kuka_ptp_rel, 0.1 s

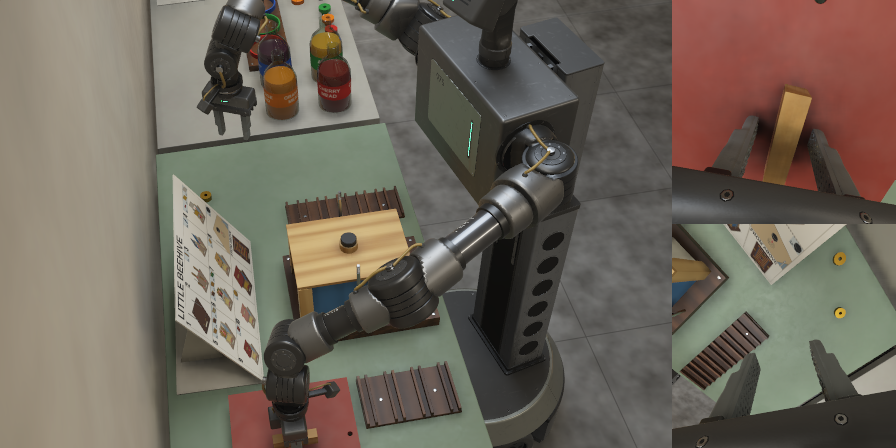R joints 125 31 -124 99 -71 27 -77, 542 -279 1087, 0 0 -100, 77 -64 0, 50. L joints 86 21 -125 44 -60 22 -73, 655 364 816, 0 0 -100, 23 97 0, 50. Torso joints 749. Base. Camera 868 1213 2382, -24 -64 -73, -92 38 -3

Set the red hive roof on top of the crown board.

R: PTP_REL {A1 0.02, A2 0.03, A3 0.01, A4 0.07, A5 0.00, A6 -0.02, A7 0.03}
L: PTP_REL {A1 0.07, A2 0.00, A3 0.01, A4 0.04, A5 -0.09, A6 0.04, A7 0.00}
L: GRIP(10.2)
